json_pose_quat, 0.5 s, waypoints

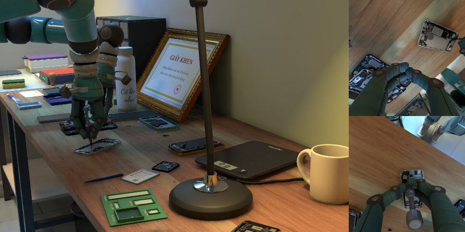R 497 -106 55, 1 0 -100, -51 86 0, 4, tips 0 -10 145, 12 9 146, -12 13 145. L 562 49 56, -29 -12 -95, -70 -65 29, 0, tips 0 6 145, 12 -4 146, -12 -3 146. Base. Camera 172 -1256 391, 43 87 -25, 90 -45 -2
{"right": {"position": [0.497, -0.106, 0.055], "rotation": [0.002, -0.264, 0.965, -0.002], "gripper": 0.004, "thumb": [0.000, -0.010, 0.145], "index": [0.012, 0.009, 0.146], "middle": [-0.012, 0.013, 0.145]}, "left": {"position": [0.562, 0.049, 0.056], "rotation": [0.112, 0.903, -0.400, -0.109], "gripper": 0.000, "thumb": [0.000, 0.006, 0.145], "index": [0.012, -0.004, 0.146], "middle": [-0.012, -0.003, 0.146]}, "base": [0.000, 0.000, 0.000]}

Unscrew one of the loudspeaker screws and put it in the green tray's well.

{"right": {"position": [0.497, -0.106, 0.051], "gripper": 0.000, "thumb": [0.000, 0.005, 0.138], "index": [0.012, 0.004, 0.144], "middle": [-0.012, -0.004, 0.137]}, "left": {"position": [0.562, 0.048, 0.057], "rotation": [0.113, 0.903, -0.401, -0.104], "gripper": 0.001, "thumb": [0.000, 0.004, 0.144], "index": [0.012, -0.002, 0.145], "middle": [-0.012, -0.002, 0.146]}, "base": [0.001, 0.000, 0.000]}
